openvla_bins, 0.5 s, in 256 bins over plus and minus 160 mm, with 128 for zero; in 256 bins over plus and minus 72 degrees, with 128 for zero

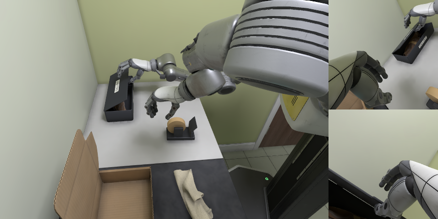R -200 -158 980, -72 58 39, -69 -49 -53, 41, tips 14 22 134, 25 79 135, 6 79 135, -12 79 131. L -9 14 699, -18 71 68, 92 36 -14, 34, tips 15 -26 134, 25 -76 136, 6 -76 136, -11 -76 131. Base. Camera 1464, 1 -76 -65

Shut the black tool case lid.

146 152 151 128 128 128 98 128 128 128 128 128 128 128 128 128 128 128 128 128 128 128 128 128 128 83 128 128 128 128 128 128 128 128 128 128 128 128 128 128 128
